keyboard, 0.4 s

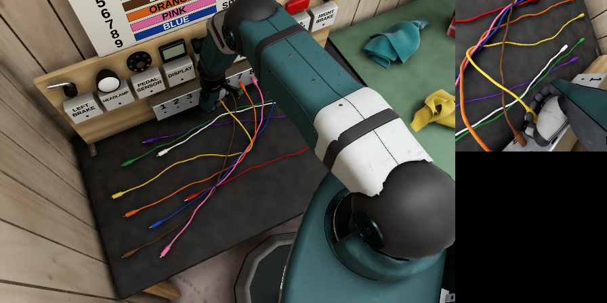R -57 928 643, 40 76 50, -71 61 -36, 0, tips 18 35 106, 19 57 108, 7 45 62. Base. Camera 990, -4 90 44, 100 4 0

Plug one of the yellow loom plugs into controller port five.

> a4 f4 w7 q1 x1
